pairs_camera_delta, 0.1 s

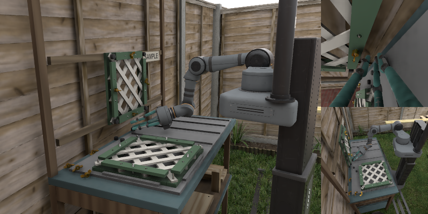R -140 99 1444, -95 31 -2, 7 27 96, 27. Base. Camera 476, -1 -97 -22

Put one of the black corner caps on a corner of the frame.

position x=+38 y=-16 z=-12 rotation rx=-0.1 ry=-0.5 rz=+0.1 grip=-6 | base forward=+0 left=+0 turn_left=+0.0
